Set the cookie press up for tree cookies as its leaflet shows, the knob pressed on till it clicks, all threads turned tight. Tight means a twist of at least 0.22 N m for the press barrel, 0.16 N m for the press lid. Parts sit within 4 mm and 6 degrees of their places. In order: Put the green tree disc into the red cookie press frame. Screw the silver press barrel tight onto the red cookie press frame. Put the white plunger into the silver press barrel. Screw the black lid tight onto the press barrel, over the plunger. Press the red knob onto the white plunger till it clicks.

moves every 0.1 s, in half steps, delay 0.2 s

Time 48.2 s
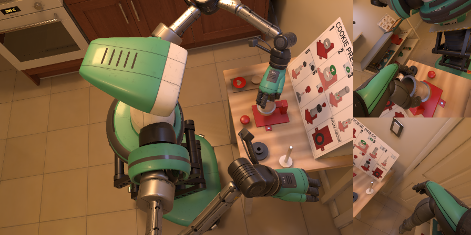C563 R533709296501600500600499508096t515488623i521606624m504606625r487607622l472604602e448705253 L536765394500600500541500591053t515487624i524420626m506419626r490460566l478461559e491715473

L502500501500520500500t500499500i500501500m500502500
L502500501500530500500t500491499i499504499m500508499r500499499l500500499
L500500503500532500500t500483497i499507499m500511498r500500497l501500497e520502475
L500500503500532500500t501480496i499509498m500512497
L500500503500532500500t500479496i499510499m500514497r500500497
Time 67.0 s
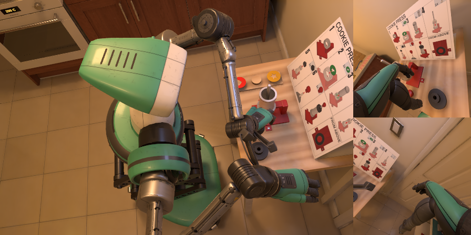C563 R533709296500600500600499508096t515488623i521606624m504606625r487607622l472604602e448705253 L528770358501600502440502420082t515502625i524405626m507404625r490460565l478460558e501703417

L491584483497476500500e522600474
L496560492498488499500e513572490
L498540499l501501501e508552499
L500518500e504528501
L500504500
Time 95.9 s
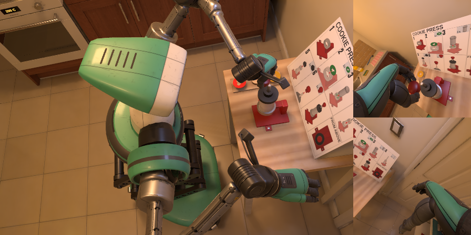C563 R533709296500600500600500508096t515488623i521606624m504606625r487607622l472604602e448705253 L536734393501600501443501418031t515478624i523433625m506432625r490458557l478459552e484683447

L502508501t500495499i500502499m500502499r500499500l500500501
Lr500500501
Lm500502500r500501502
Ll501501501
L497502498
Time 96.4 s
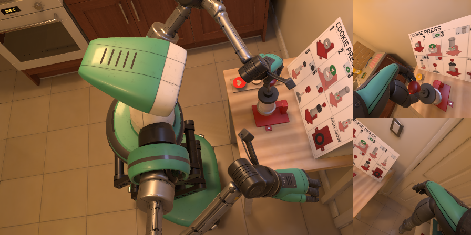C563 R533709296500600500600499508096t515488623i521606624m504606625r487607622l472604602e448705253 L539737393501600501442502418031t515479624i524433625m507432625r490457556l478458552e485684447

L495504496
L497508498
L498510499
L500510500
L500510500
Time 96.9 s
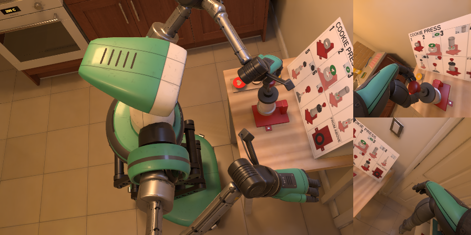C563 R533709296500600500600499508096t515488623i521606624m504606625r487607622l472604602e448705253 L538738393501600501442502418031t515478624i524433625m507431626r490458558l479459553e485684447

L500510500
L500512500
L500512500
L499510502
L497506500
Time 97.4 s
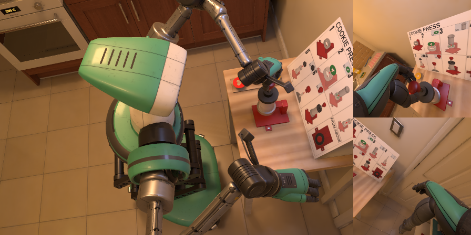C563 R533709296500600500600499508096t515488623i521606624m504606625r487607622l472604602e448705253 L538741393501600501442502418031t515478624i524433625m507431626r490458558l479459553e486685447

L500500500t501494500i500503500m499503499
Lt501494499
L500500500
Lt501493499i499504499m500504499r500499499l500500499
hold
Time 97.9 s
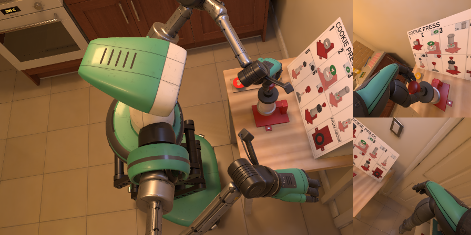C563 R533709296500600500600499508096t515488623i521606624m504606625r487607622l472604602e448705253 L538742393501600501442502418031t515478624i524433625m506432625r490458558l479459553e486685447

hold
L500502500t500494499m500503499
L500506500t501487497i499506498m500506498r500501501l501500501
L500510500t502476494i499511497m500511496
L500516500t503465488i498517495m500516494
L499522502t504461485i497519494m499519493r500499499l500499499
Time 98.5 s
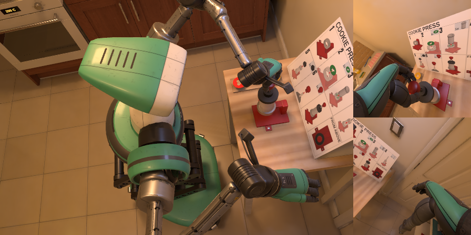C563 R533709296501600500600499508096t515488623i521606624m504606625r487607622l472604602e448705253 L538742393501600501442502418030t515478624i524434625m506432625r490458558l479459553e486685447

L499528502t504460484i497520493m499520492
L500532500r500499498
L500536500l500500499
Li497521493
hold
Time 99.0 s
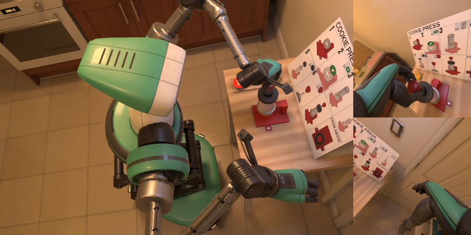C563 R532709296501600500600499508096t515488623i521606624m504606625r487607622l472604602e448705253 L538743393503600501443502418028t516476624i524434625m506432625r490457557l478458552e487686448

hold
L500526500
L500518500
L500510500
L500502500
L500498500
L500492500
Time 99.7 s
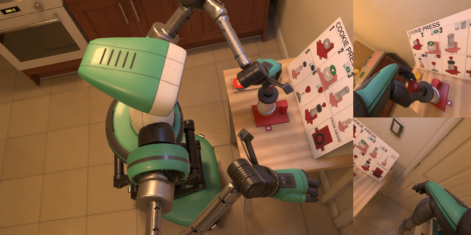C563 R533709296500600500600499508096t515488623i521606624m504606625r487607622l472604602e448705253 L538742393502600501442502418028t516476624i524434625m506432625r490457556l478459551e487686448

L499490502
L499490502t503467488i497516494m500516493r499499499
Lt502472491i498514496m500514495
hold
hold
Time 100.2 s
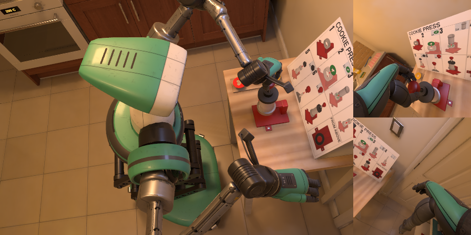C563 R533709296501600500600499508096t515488623i521606624m504606625r487607622l472604602e448705253 L538741393501600501442502418028t515477624i524434625m506433625r490457556l478458551e486686448

L500506500t501485497i499507498m500508497
L498512499t500499500i499500500m500501500
Lt500501500i499499500m500499500
L500496500t500501500i499498500m500498500
L500480500t500501500i500498500m500498500
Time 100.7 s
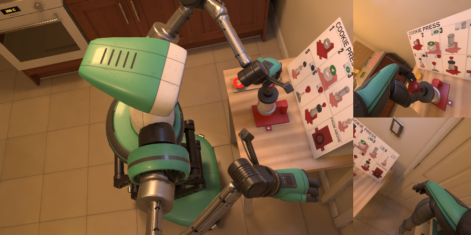C563 R533709296501600500600499508096t515488623i521606624m504606625r487607622l472604602e448705253 L538742393501600501442502418030t515478624i524434625m506432626r489457556l478458551e487686448

L498464499t500502500i500498500m500498500e487486497
L487450497t500506500i500492500m500492500r500501502l500501501e481480498
L471446495t500506500i500491500m500492500r501503504l501502505e479480501
L450452492t500504500i500492500r500502504l500501504e474480505
L435464490r500503504l501501503e472480506
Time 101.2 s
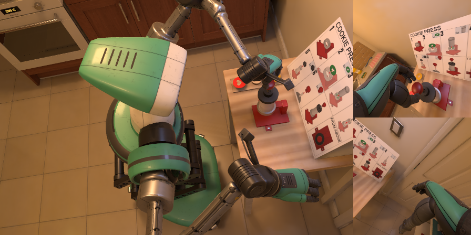C563 R533709296500600500600499508096t515488623i521606624m504606625r487607622l472604602e448704253 L536733392501600501442502418041t515483624i524428626m506426626r490457557l478459551e483682447

L424474487499500502500r500501506l500500502e472480506
L424480487
L436486491t500499500l500500502
L452492493r500500502
L475496496r500500501l501500502
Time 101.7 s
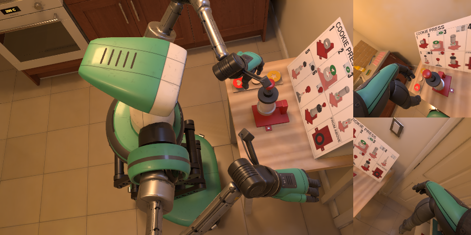C563 R533709296501600500600499508096t515488623i521606624m504606625r487607622l472604602e448705253 L518726389501600501442501419049t515485624i524422626m506422626r490460564l478460556e476677449

hold
hold
Ll500500501
hold
hold
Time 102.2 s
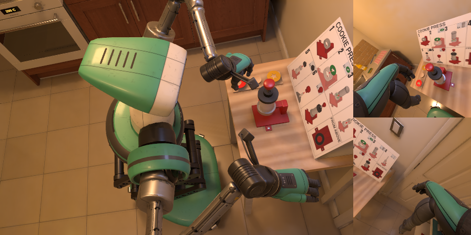C563 R533709296500600500600500508096t515488623i521606624m504606625r487607622l472604602e448705253 L513725389501600501442501419048t515485624i524422626m506422626r490460566l479460558e475677449

Ll500501501
hold
hold
hold
hold
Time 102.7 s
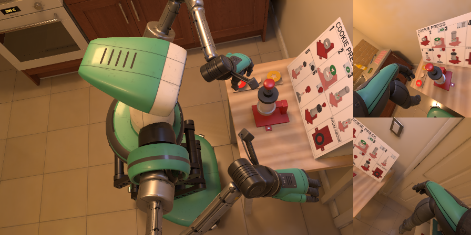C563 R533709296500600500600499508096t515488623i521606624m504606625r487607622l472604602e448705253 L513725389501600501442501418048t515485624i524422626m506422626r490460566l478461560e476677449

hold
hold
hold
hold
hold
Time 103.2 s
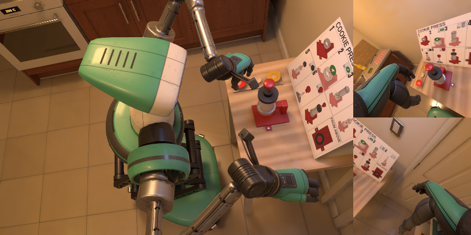C563 R533709296500600500600499508096t515488623i521606624m504606625r487607622l472604602e448705253 L513725389501600501442501418048t515485624i524422626m506422626r490460566l478461560e476677449

done
